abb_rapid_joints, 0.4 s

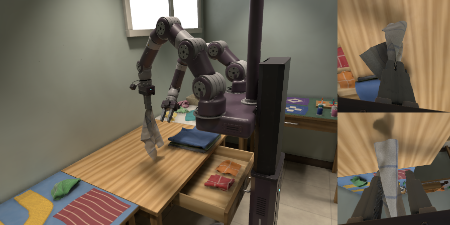R joints 5 46 33 77 60 52 -150, 465 -71 1000, -6 69 -72, -100 -9 0, 37. L joints -16 30 12 93 0 44 -95, 474 70 1125, 0 0 -100, 93 -36 1, 2. Torso joints 866. Base. Camera -282 989 1485, 53 -78 -32, -84 -54 -7
T_ROB_R: MoveAbsJ [5.0,46.2,32.7,77.4,59.7,52.4,-149.9], vmax, fine, tool0;
T_ROB_R: g_MoveTo 36.8;
T_ROB_L: MoveAbsJ [-16.0,30.5,12.2,93.2,0.2,43.7,-95.4], vmax, fine, tool0;
T_ROB_L: g_MoveTo 1.8;
Set_torso [865.7];
Set_base [0.0,0.0,0.0];

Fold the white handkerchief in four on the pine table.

T_ROB_L: MoveAbsJ [-16.2,31.3,12.0,91.8,0.1,44.5,-79.5], vmax, fine, tool0;
T_ROB_L: g_MoveTo 3.6;
